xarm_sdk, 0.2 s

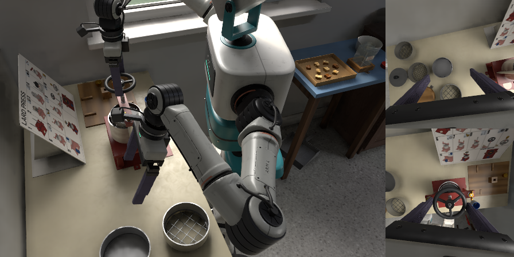R 430 -79 317, 0 0 -100, 2 -100 0, 106. L 369 309 312, 34 7 -94, 21 -98 0, 128. Base. Camera 284 798 997, -8 -69 -72, -100 8 4
right.set_servo_cartesian([430.0, -78.7, 317.0, 180.0, 0.1, 0.9])
right.set_gripper_position(707)
left.set_servo_cartesian([369.0, 308.6, 312.1, 179.9, -20.1, 12.1])
left.set_gripper_position(850)
base.move(0.0, 0.0, 0.0)

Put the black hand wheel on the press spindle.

right.set_servo_cartesian([429.2, -78.6, 316.0, 179.9, 0.2, 0.9])
right.set_gripper_position(800)
left.set_servo_cartesian([368.8, 308.7, 311.9, 179.9, -20.1, 12.1])
base.move(0.0, 0.1, 0.0)
